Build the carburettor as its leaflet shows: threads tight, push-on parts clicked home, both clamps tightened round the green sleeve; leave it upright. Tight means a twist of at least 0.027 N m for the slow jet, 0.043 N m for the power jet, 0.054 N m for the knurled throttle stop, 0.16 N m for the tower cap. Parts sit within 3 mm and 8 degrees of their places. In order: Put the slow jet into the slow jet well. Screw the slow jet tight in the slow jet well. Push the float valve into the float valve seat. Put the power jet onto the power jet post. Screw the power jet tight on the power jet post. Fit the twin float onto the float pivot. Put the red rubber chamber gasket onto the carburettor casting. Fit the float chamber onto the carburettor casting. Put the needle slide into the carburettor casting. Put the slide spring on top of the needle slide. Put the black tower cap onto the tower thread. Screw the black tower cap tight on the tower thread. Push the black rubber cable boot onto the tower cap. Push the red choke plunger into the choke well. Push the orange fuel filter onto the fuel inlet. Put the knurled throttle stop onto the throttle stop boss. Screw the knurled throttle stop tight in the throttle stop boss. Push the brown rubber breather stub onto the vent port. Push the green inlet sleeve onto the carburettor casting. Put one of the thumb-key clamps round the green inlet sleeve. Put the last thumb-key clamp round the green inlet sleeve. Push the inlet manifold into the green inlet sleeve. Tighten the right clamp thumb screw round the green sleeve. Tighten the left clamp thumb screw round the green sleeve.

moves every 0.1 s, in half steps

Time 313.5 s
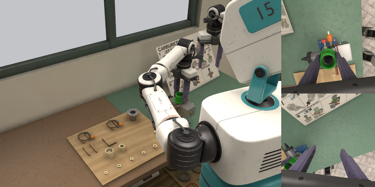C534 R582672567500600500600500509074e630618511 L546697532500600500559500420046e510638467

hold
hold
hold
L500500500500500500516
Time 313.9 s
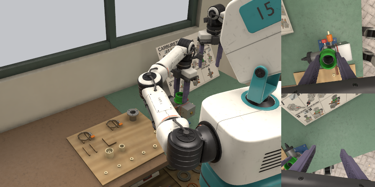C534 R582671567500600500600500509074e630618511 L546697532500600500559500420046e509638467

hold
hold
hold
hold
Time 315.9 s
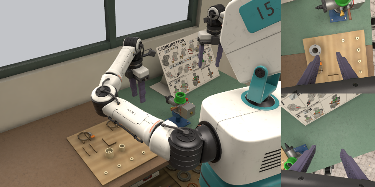C534 R582671567500600500600500509074e630618511 L495688518509599507560500420050e473638444

L407528470503498497500
L407528470501498496500
L409528468501500496500
L412530469
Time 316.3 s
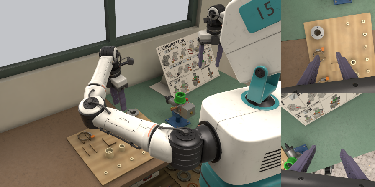C534 R582671567500600500600500509074e630618511 L475695511512599509561500420050e465642433

L412532469501500499500
L412536469503500497500
L413540470503498497500
L417546469503498497500
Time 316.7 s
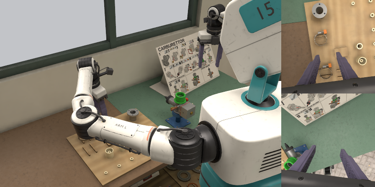C534 R582671567500600500600500509074e630618511 L458702505514598510561500421050e460645424

L424552473503500497500
L441554479503500497500
L469550491
L489536500
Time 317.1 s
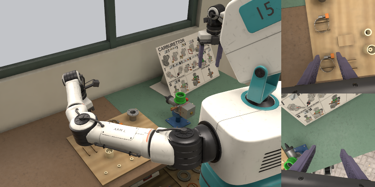C534 R582671567500600500600500509074e630618511 L445714500517598512561500421050e459649421

L499518501
hold
L499500499
hold
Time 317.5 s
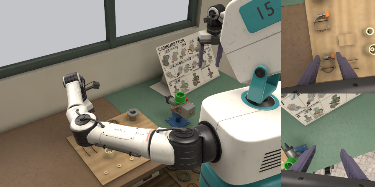C534 R582671567500600500600500509074e630618511 L445715500516598512561500421050e460650422

hold
L506514500501502499500
L508530500
L508538503
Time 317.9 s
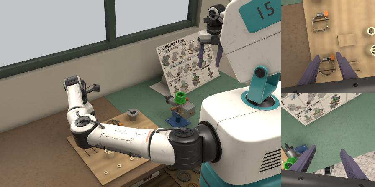C534 R582671567500600500600500509074e630618511 L446719500517598513560500420050e460651421

L508536506
L506530503
L501520501
hold
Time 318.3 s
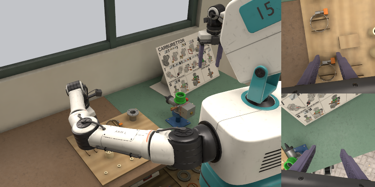C534 R582671567500600500600500509074e630618511 L447725501517598513560500420050e460654422

hold
L501500501500500500460
L501500501500500500460
L500500500500500500460
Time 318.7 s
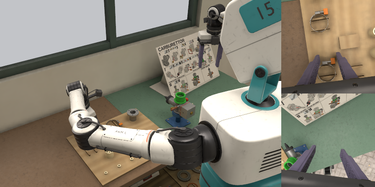C534 R582671567500600500600500509074e630618511 L447725501517598513560500420050e461654422

hold
hold
L500500500500500500463
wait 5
L506476503500498500500
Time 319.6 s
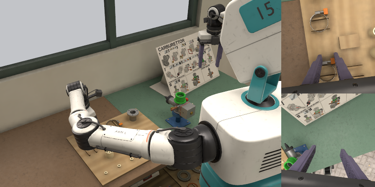C534 R582671567500600500600500509074e630618511 L447725501517598513560500420036e460654422

L515450507500494500500
L538436516499490501500
L563434528499488501500
L579438535499486499500
